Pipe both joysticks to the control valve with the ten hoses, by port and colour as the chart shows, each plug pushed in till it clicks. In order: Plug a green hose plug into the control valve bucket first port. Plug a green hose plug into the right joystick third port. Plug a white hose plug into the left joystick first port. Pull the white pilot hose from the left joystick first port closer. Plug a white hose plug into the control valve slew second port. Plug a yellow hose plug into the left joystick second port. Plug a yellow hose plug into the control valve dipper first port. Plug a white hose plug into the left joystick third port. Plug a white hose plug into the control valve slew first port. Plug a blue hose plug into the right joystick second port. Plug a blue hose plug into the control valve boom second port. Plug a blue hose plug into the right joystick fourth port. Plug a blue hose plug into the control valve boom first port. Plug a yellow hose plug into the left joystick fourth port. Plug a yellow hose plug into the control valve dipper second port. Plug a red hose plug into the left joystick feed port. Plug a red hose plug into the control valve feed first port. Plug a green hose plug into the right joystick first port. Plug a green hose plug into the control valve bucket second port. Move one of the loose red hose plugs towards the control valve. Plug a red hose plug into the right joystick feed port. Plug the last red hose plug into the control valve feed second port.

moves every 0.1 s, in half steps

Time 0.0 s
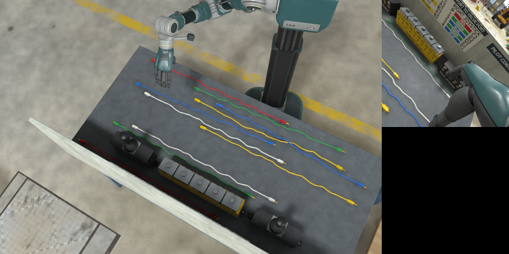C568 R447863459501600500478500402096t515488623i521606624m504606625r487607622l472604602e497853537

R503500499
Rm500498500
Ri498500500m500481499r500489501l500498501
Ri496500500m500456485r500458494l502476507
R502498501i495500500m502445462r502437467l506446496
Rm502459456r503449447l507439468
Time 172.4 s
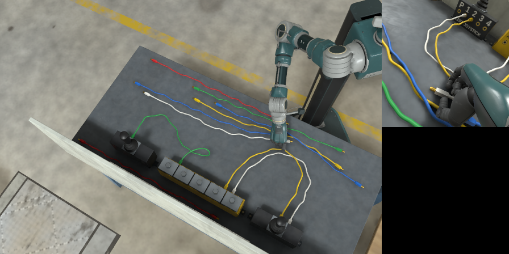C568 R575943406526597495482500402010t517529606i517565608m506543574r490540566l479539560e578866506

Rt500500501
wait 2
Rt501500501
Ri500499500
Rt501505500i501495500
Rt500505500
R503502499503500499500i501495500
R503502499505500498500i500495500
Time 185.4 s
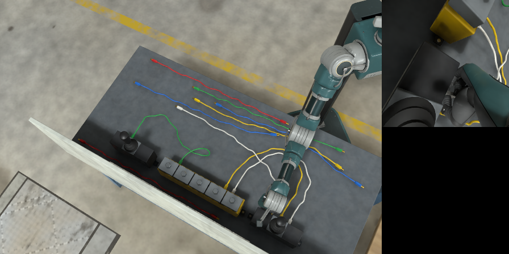C568 R555930321550583477437553557000t512537605i518558609m507546562r490544556l478542551e583887392

R496494490505496498500
R498494490505496498500
R498494490
hold
hold
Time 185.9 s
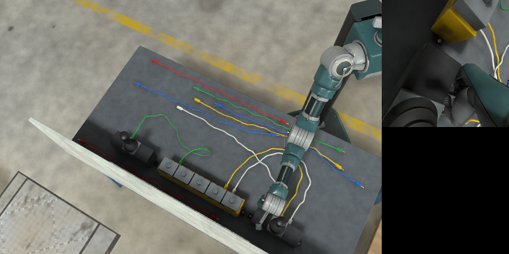C568 R555929320552583481437552557000t512536605i518558609m507546562r490544556l478542551e582884390

hold
R495500496495494502500
R493502497490490504500
R495504496486498507500
R500506494488510508500
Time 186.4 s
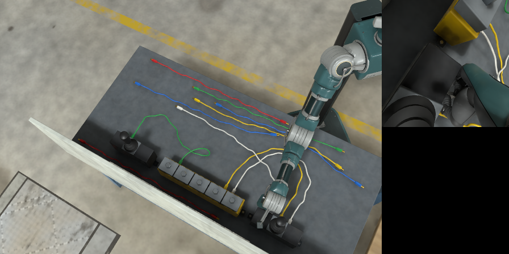C568 R554930320551583478434554552000t512536605i518558609m507546562r490544556l478542551e582887392

R504506491497518503500
R507504490508518497500
R506498492514510493500
R503492493515502491500
hold
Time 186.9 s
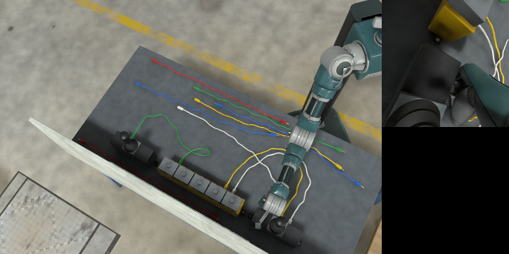C568 R555930320550584478441552562000t512537605i518558609m507546562r490544556l478542551e583884389

hold
hold
R502498501490492504500
R501502507480488511500e500532541
R502504512477486514500
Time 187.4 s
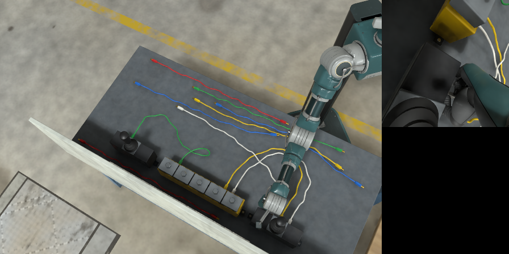C568 R555930320549584475437554557000t513536605i518558609m507546562r490544556l478542551e583887393

R503504514477486514500
R503502512483486510500
R506500511491488507500
R503498508497492503500t505518489i505480485l500500499
Rt505514492i504483488m500500499r499500498
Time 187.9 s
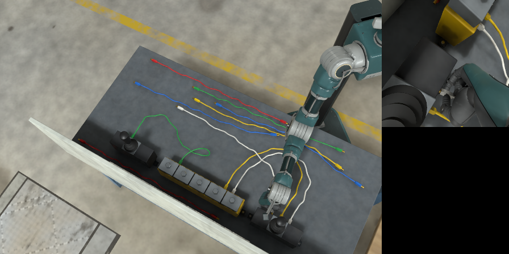C568 R556931322545584470428555542001t514536605i518558609m507546562r490544556l478542551e584893402

R501498503t504509495i503487492
Ri503488492r500500499
hold
R504498506
R508498512i497490494m500500501r500500501l500500501
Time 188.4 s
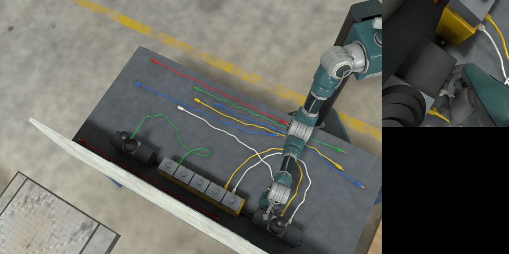C568 R556931322546584470428555542001t516535606i525556608m507546562r490544555l478542550e584894402

R510498517
R511498520
R512498518
hold
R502500505
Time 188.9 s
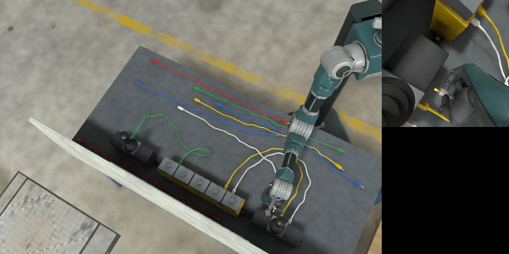C568 R558931326546584470428555542001t515535606i520557609m507546562r490544556l477542551e585896405

hold
hold
R498500495494506504500
R493502486488512508500
R493504482484514508500
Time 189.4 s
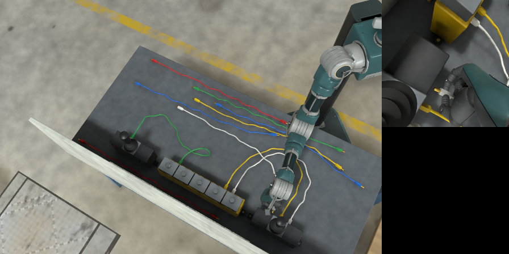C568 R557932324542583464428555543001t515535606i520557609m507546562r490544556l477542551e586896406

R494504484486514507500
R503502499491510505500t501511494l501500500
R511498515
R517498531
R521498537
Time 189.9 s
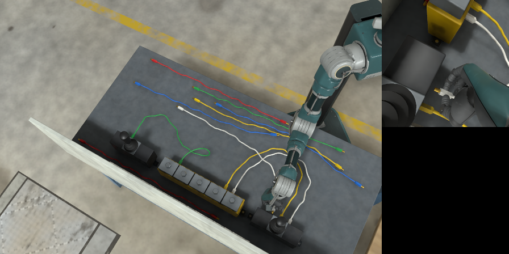C568 R557932325536582456429555544001t515535606i520557609m507546562r490544556l478542551e590899410

R523498538
R521500533
R511500520
R505500509
hold
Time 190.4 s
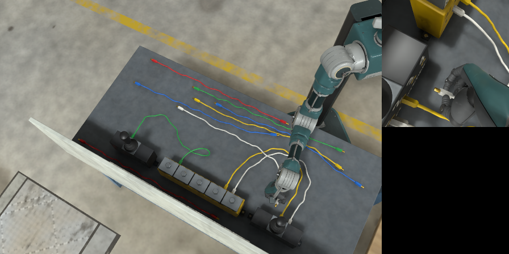C568 R561932331536582456429555544001t515535606i520557609m507546562r490544556l478542551e592902415

hold
R496496509503500508500
R489494517507500518500
R477492529512502527500
R468494541515504530500e472500525
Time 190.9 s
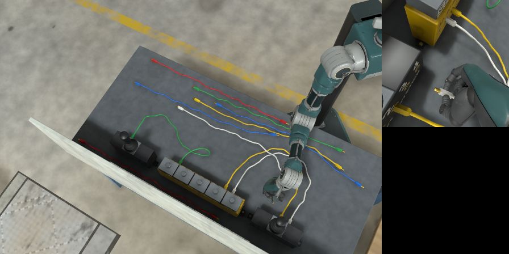C568 R557932335524589462423541548001t515535606i520557609m507546562r490544556l478542551e591902417

R457498549516502533500
R453508556516502535500
R463528545514502534500
R479542528515500532500
R493540512514500530500
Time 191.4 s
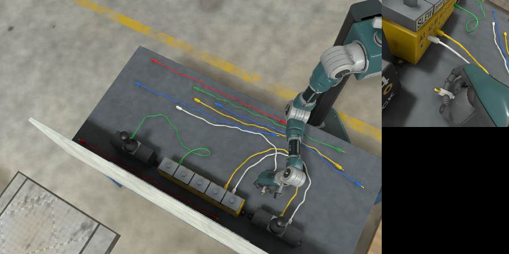C568 R546939346495597474415510553001t515535606i520557609m507546562r490544556l478542551e585902426

R498526504510500524500
R501512503505500513500
hold
R501500503
hold
hold
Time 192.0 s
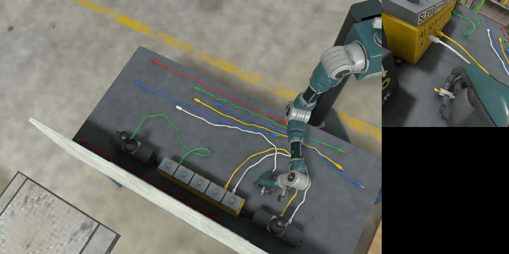C568 R546941346487597478415501553001t515535606i520557609m507546562r490544556l478542551e586903426

R503502503499502502500
R502506505
R503506503
R501504503
R501504503500500500500t501511493i500490494
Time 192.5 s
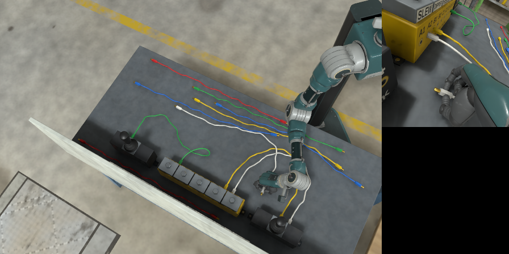C568 R546943347486596478416500554001t515535606i520557609m507546562r490544556l478542551e586903426

R501506503
R501506503
R501506503
R501498503t502514491i503485491
hold
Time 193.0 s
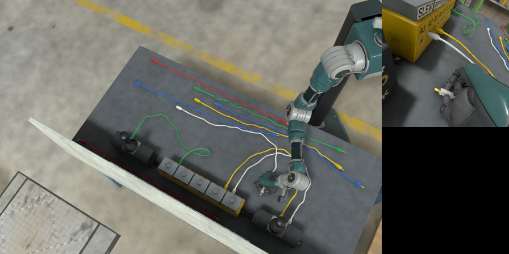C568 R546944347486597478416500554001t514536605i518558609m507546562r490544556l478542551e586903426

hold
hold
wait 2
R501496503t501508496i502491496
Rt500501500i500499500
Rt500499500i500501500
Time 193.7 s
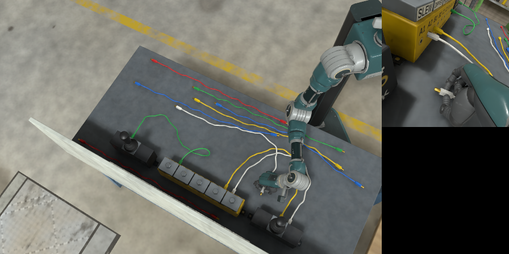C568 R546943347486597478416500554001t514536605i519558609m507546562r490544556l478542551e586903426

Rt500498500i499502500
R502494501t500497500i499502499
R502490501t500497501i500503500
R502482501t501493500i499508499m500499504r500499502l500499501
R501476503t502495501i499506499m500498507r500498506l501498505
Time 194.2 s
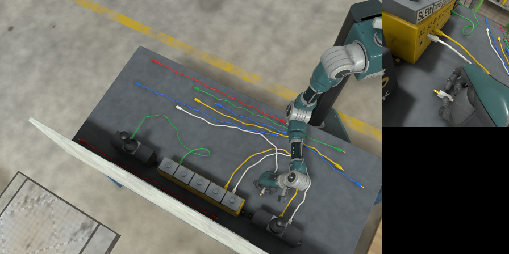C568 R546942347486597478416500554008t514531606i518563609m507545563r490543556l478542551e586903426

R501482503t502497500m500498507r500499504l500498504
Rt502499501m500499507r500498506l501498504
Rr500500503l500499504
Rm500500503r500500502l501499504
Rr500500502l500500503
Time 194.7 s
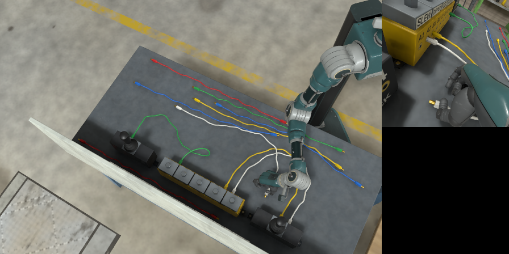C568 R546940347486597478416500554013t517527607i517567608m507543573r490541563l479539558e586903426

Rm500500501r500499503
hold
hold
hold
R504484506
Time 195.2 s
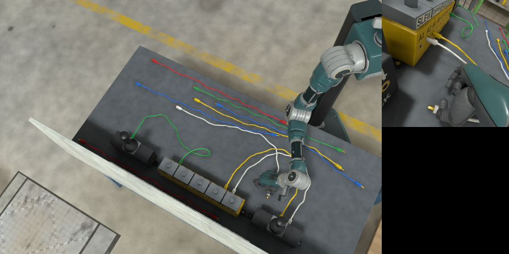C568 R546940347486597478416500554013t517527607i517567608m507543574r490540566l478539559e586903426

R507470509
R514470523
R521482533
R520502530
R513518516
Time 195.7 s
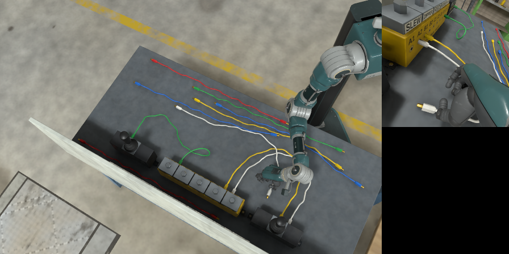C568 R549935352486596478416500554013t517527607i517567608m507543574r490540566l478539559e587904430

R506516507
hold
hold
R506500492500498500500
R512502481500494500500
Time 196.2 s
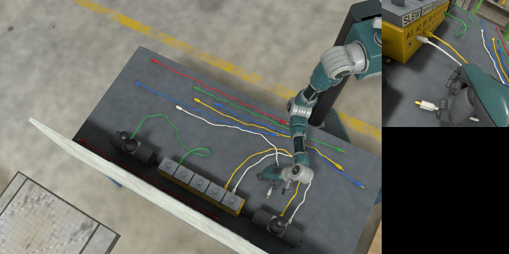C568 R550937352486597478415500553013t517527607i517567608m507543574r490540566l478539559e588904431

R515504476500492500500
R514508478500492500500e495496485
R511514479500492500500
R509518484500490500500
R508522490500492500500
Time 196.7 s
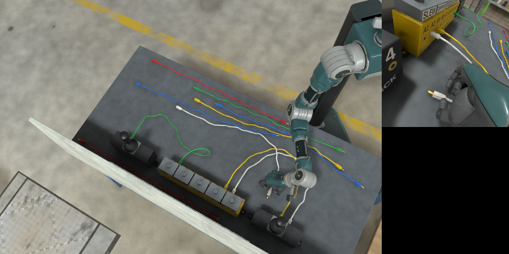C568 R553940346488597477411500546013t517527607i517567608m507543574r490540566l478539559e588903428

R505522498500494500500
R502512501
R501504503
hold
hold
hold
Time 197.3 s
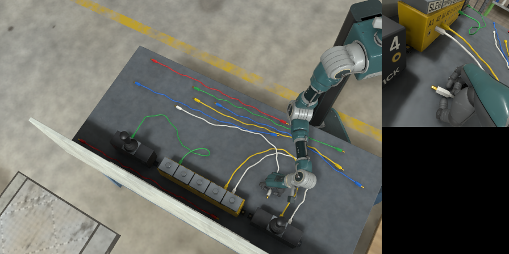C568 R554944345489597477410500544013t517527607i517567608m507543574r490540566l478539559e588904428

R500500500498498499500
R500502500
R499504502
R501504503
R501504503
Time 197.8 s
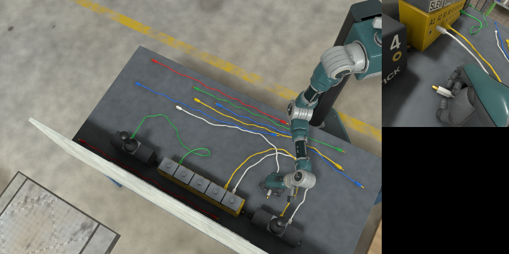C568 R554945345489597476410501543013t517527606i517567608m507543574r490540566l478539559e588904428

R501506503
R501498503
hold
hold
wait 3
Rt500504500i500496500
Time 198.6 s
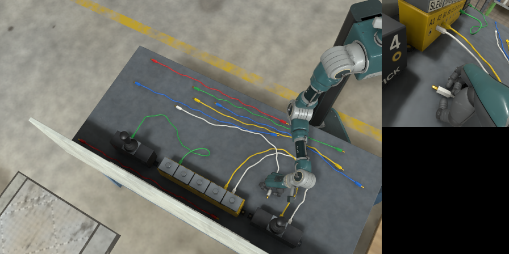C568 R554945345489597476410501543013t517527607i517567608m507543574r490540566l478539559e588904428

R502498501499502502500t501505500i501495500
R502498501500502500500i501495500
R501498503499500497500i501495500
R501498503497500497500t500501500i501495500
Rt499502500i500495500
